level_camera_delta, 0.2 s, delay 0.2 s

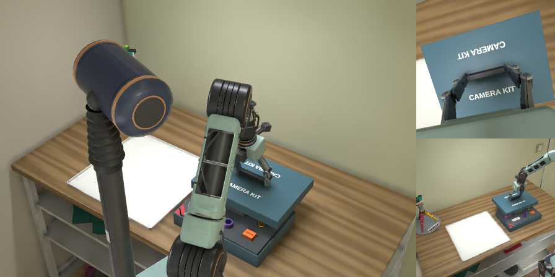R 136 1143 1348, 16 96 22, 81 0 -58, 99. Base. Camera 1307, 0 59 80, 100 1 0

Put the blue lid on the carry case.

R443512443499501500489 B500500500
